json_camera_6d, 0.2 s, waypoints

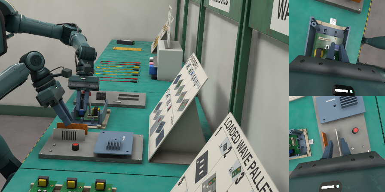R -240 75 1265, 48 85 23, -1 27 -96, 25. L -231 45 1490, -6 97 -21, -100 -6 0, 14. Base. Camera 508, 5 -96 -27
{"right": {"position": [-0.240, 0.075, 1.265], "rotation": [0.879, -0.456, -0.140, -0.013, 0.270, -0.963], "gripper": 0.025}, "left": {"position": [-0.231, 0.045, 1.490], "rotation": [0.011, -0.215, -0.977, -0.998, -0.059, 0.002], "gripper": 0.014}, "base": [0.000, 0.000, 0.000]}

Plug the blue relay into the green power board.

{"right": {"position": [-0.240, 0.076, 1.265], "rotation": [0.880, -0.454, -0.140, -0.013, 0.270, -0.963], "gripper": 0.025}, "left": {"position": [-0.232, 0.053, 1.492], "rotation": [0.012, -0.211, -0.977, -0.998, -0.061, 0.001], "gripper": 0.000}, "base": [0.000, 0.000, 0.000]}
